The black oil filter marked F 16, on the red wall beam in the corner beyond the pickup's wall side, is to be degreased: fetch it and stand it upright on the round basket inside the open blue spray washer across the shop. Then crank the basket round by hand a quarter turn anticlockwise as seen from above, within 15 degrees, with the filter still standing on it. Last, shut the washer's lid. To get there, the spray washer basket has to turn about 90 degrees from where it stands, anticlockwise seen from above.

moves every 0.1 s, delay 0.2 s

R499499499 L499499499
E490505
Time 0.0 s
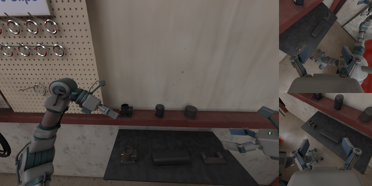C524 R585574316449556565580503560096e639611245 L472565340575564513546463419096e395598311 E514523

E465517
R500498498 L500498498 E435532
E416541
E418540
E442528
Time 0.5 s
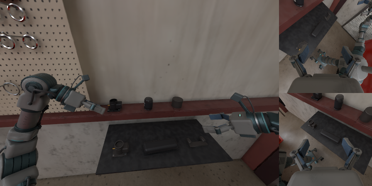C528 R569573329439556556569503573096e633609269 L453563333572564525559463428096e382596293 E504528

hold
hold
hold
hold
hold
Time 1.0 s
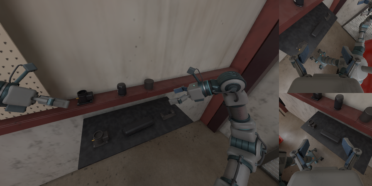C535 R541570344427556539548503587096e619606302 L428560319564564542575463445096e370593262 E490535

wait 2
R500496498 L500496498
R500490498e496494505 L500490498e502494506
R500482498e495487506 L500482498e502488508
R499476499e495481505 L500477498e503482507
R500473498e493479506 L500473498e505479508
R500473498e494479506 L500474499e505479507
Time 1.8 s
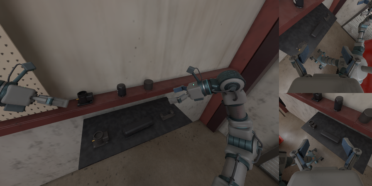C535 R541569344427556539548503588096e617607304 L428560319564564543575463445096e370594264 E490535

R500477499e496481504 L500478499e502481504
R500480499e498482502 L500480499e501482503
R500480499e499482502 L500480499e501482503
R500479498e498481502 L500478498e501482504
R500477498e497480503 L500477498e502480504
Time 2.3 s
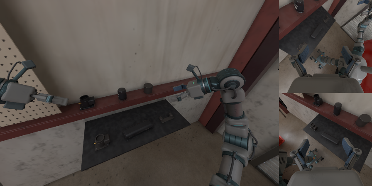C535 R541568345427556539548503588096e615607307 L428558321564564543575463445096e371594267 E490535

R500477498e497480503 L500478498e502481504
R499478499e497481503 L500479499e502482504
R499482499e499484502 L500482499e501484503
R500488498e501489501 L500488499e499489502
Le499496502
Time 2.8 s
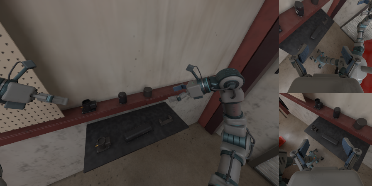C535 R541568346427556539548503588096e614608308 L427558321564564543575463445096e372595269 E490535

hold
R500499499 L500499498
hold
hold
R499498499
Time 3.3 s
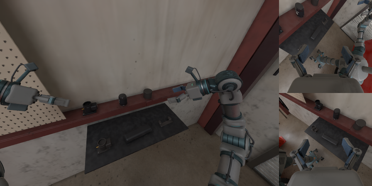C535 R541570346427556539548503588096e615609308 L427560321564564543575463445096e371597270 E490535

R495501504499501500500
R486508516497504500500
R474517531494507500500e485499513
R463527543492511499500e480498516
R456536550492513497500e475499519
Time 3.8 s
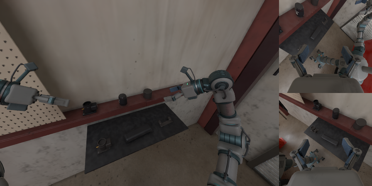C535 R536573352428557539552506585096e612610310 L427560321564564543575463445096e371597270 E490535

R451546553494515496500e470499521
R450553552496516494500e468499520
R454555546499515493500e467500519
R461553538502512493500e471500515
R469547530503510493500e474500512
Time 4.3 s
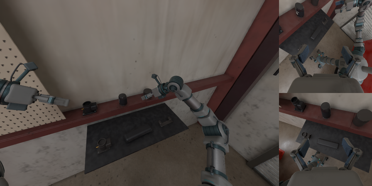C535 R511597380444568548572511568096e598608320 L428560321564564543575463445096e372596269 E490535

R478537522504508494500e477501510
R487524513503505496500e485501506
R495511505502502498500e492501503
Re497501501
hold
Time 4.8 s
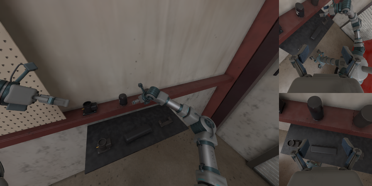C535 R498618393459571557582500558096e586608325 L428560321564564543575462445096e372597269 E490535

hold
R502499499
hold
hold
R503498498
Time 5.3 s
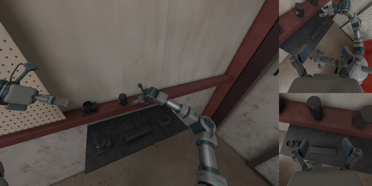C535 R497618394460571558582500557096e586608326 L428560321564564543575462445096e372596269 E490535

hold
hold
hold
hold
B504500503
B515502513
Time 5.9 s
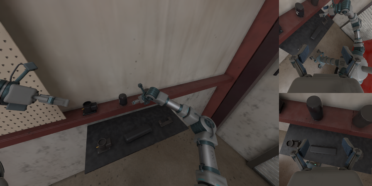C535 R498618393460571558582500557096e586608326 L428560321564564543575462445096e372596269 E490535

B530504525
B541505533
R495503507 B543505535
B536505530
B522503518
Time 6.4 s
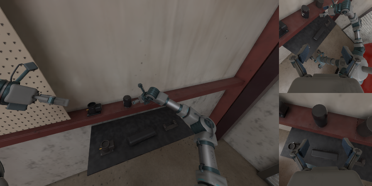C535 R497617395459570558582500557096e584608328 L427560322563564543575463445096e370596272 E490535

hold
hold
hold
hold
hold
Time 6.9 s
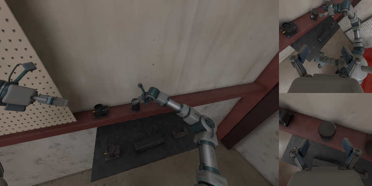C536 R498618392460571558582499557096e588608325 L428560320564564542574462445096e374596268 E490535

hold
hold
hold
hold
hold
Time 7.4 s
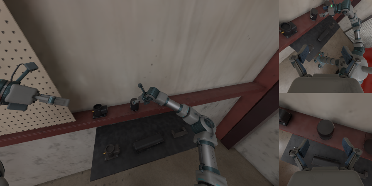C536 R498619393460571557582500557096e586608324 L428560321564565542575462445096e372596268 E490535

R497511506
R493524513
R491528516
R491525514
R491522513
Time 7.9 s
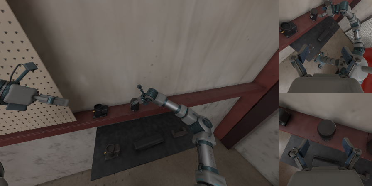C535 R496623396460571558582500557096e584610327 L428560321564564543575462445096e372596270 E490535

R491519512
R492518513
R491517514
R492516513
R493512510
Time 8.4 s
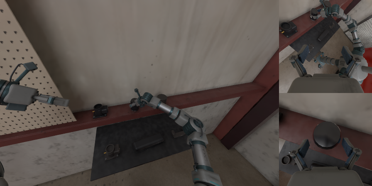C535 R490636405460571557582500558096e577616330 L428560321564564543575462445096e372596269 E490535

R497506505
hold
R502498498
R502498498501500500460
R502499499501500500460 L502499499
